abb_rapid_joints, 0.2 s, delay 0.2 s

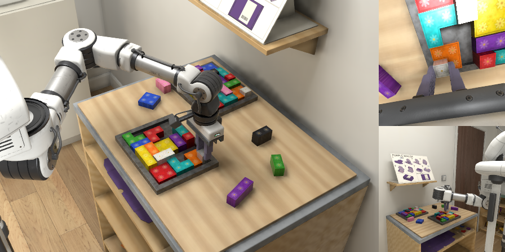R joints -53 98 90 115 -97 -87 -62, 681 -37 60, 0 0 -100, 0 100 0, 26. Torso joints 631. Base. Camera 148 -792 953, 41 64 -65, 84 -54 0
MoveAbsJ [-53.0,98.1,90.2,115.2,-97.5,-86.6,-62.0], vmax, fine, tool0;
g_MoveTo 25.9;
Set_torso [630.6];
Set_base [0.0,0.0,0.0];

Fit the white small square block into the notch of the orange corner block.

MoveAbsJ [-52.8,97.4,91.1,115.2,-96.4,-86.1,-62.1], vmax, fine, tool0;
g_MoveTo 14.9;
Set_base [-0.2,0.2,0.0];
